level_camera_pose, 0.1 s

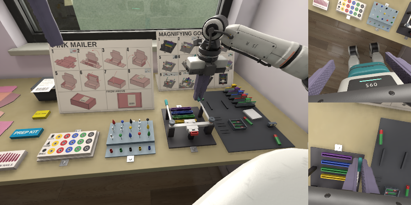R 185 347 451, 1 100 0, 100 -1 10, 10. L -151 27 96, 0 100 0, 84 0 55, 128. Base. Head -33 40. Camera 413, 0 64 77, 100 0 0
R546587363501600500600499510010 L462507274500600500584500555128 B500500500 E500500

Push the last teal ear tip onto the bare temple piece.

R546587362501600500600499509000
